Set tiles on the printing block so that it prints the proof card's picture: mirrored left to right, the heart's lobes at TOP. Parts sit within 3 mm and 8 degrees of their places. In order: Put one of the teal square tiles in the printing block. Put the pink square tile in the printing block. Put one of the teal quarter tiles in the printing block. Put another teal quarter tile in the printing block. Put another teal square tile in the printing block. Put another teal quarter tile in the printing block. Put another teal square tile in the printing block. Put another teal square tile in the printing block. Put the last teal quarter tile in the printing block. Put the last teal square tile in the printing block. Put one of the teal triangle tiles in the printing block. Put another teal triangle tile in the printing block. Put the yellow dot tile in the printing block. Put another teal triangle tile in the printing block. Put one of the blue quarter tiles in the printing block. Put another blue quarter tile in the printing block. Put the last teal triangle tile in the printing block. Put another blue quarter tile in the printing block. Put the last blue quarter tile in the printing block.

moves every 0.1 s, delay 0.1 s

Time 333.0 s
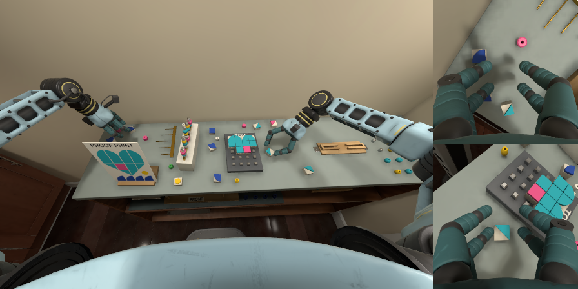C556 R555625335441575469435479573036t519474631i519526631m481526631r481474631e612560283 L399619354518597516565500424036t519526631i519474631m481474631r481526631e378554270 E497556

R501520499
R501521499
R500519499
R500513499
hold
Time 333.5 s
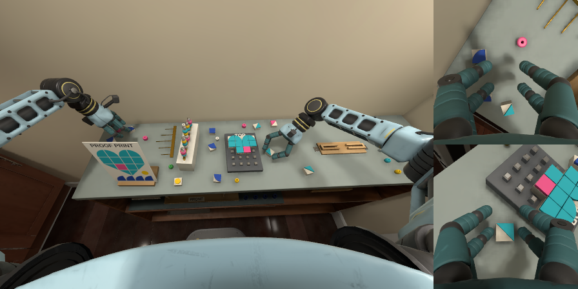C556 R555632335441575469435479573036t519474631i519526631m481526631r481474631e610563284 L399619354518597516565500424036t519526631i519474631m481474631r481526631e378554270 E497556

hold
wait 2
Rt500505500i500495500m500495500r500505500
hold
Ri500495500
Rt500507498i500490497m500489497r500511497
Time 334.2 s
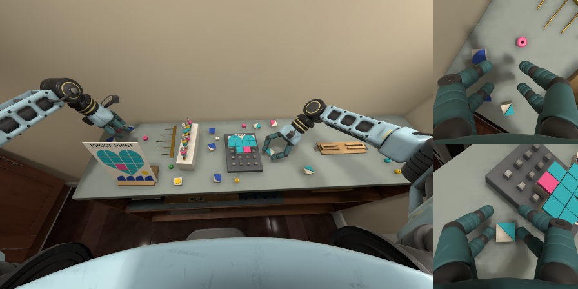C556 R555633335441575469435479573029t519478631i519523631m481523631r481477631e610564284 L399619354518597516565500424036t519526631i519474631m481474631r481526631e378554270 E497556

R500496498t500513495i500480492m500479492r500521492
R500490498t500499501i500501501m500499500r500501500
R500480499t500495502
R499468499500501500500
R492462499500508500500i500505501
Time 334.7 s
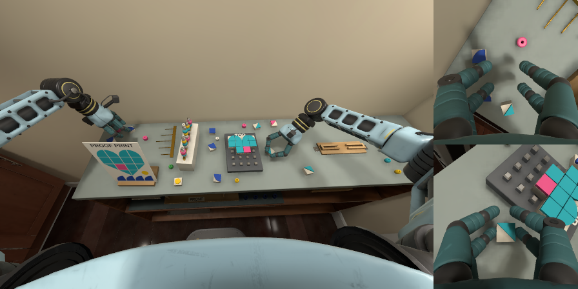C556 R555631335441575469435479573017t519482630i519516630m481522631r481478631e610563283 L399619354518597516565500424036t519526631i519474631m481474631r481526631e378554270 E497556

R480461498500520500500i500502500
R468467497500532500500e518483477
R461476496500540500500m500498500r500502499
R460487496500542501500
R463496497500539501500
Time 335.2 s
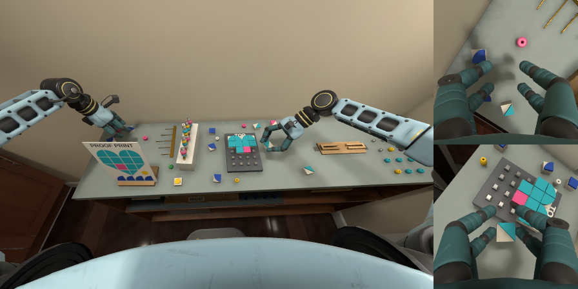C556 R547618335437576486456480587025t519480631i519521631m481522631r481478631e616557277 L399619354519597516565500424036t519526631i519474631m481474631r481526631e378554270 E497556

R470503498500531502500r500502499
R479509498500522502500m500497499r500503499
R487510498500514502500
R493508498
Rm500497499
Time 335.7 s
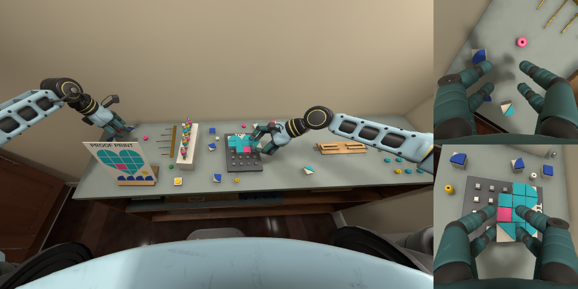C556 R536619335435575511493480598025t519480631i519521631m481522631r481478631e619556272 L399619354519597516565500424036t519526631i519474631m481474631r481526631e379554270 E497556

Rr500503500
R500500499
Rm500497499
Rr500504499
Rm500497499
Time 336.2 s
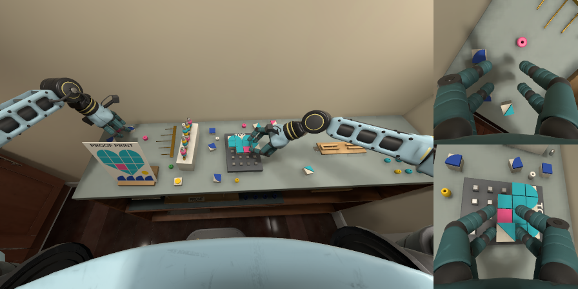C556 R535620335435575513496480598025t519480631i519521631m481521631r481478631e619557272 L399619354518597516565500424036t519526631i519474631m481474631r481526631e379554270 E497556

R500500499
R500503500
R501507500r500504499
R501511500
R500512500m500496499
R499511500
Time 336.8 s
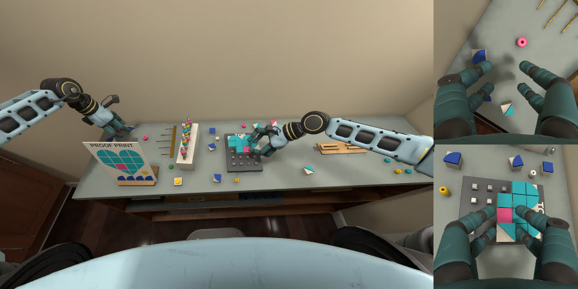C556 R535622335435575513496480598025t519480631i519521631m481521631r481479631e618557272 L399619354518597516565500424036t519526631i519474631m481474631r481526631e379554270 E497556

R499509500r500505499
R499505500
hold
hold
hold
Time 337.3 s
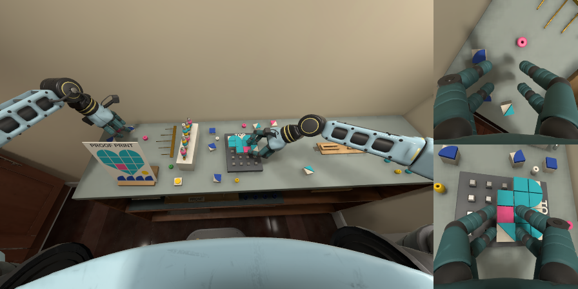C556 R535626336435575513496480598025t519480631i519521631m481521631r481479631e618558273 L399619354518597516565500424036t519526631i519474631m481474631r481526631e378554270 E497556

Rt500494500i500505500m500502500r500499499
Rm500503500r500498499
Rm500503500r500497499
Rm500503500r500497500
Rr500497500
hold
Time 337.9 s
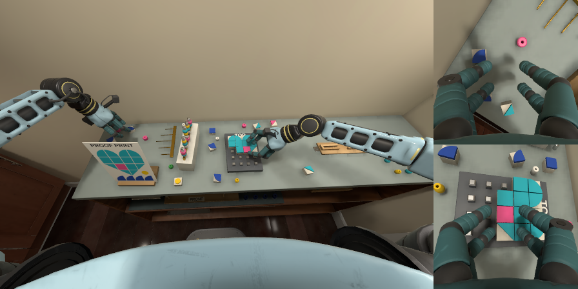C556 R535625336435575513496480598036t519474631i519525631m481525631r481476631e618558273 L399619354518597516565500424036t519526631i519474631m481474631r481526631e378554270 E497556

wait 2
R500493499
R500485500501501500500
R501476505501506499500
R503471512500513498500
R505474524499525497500
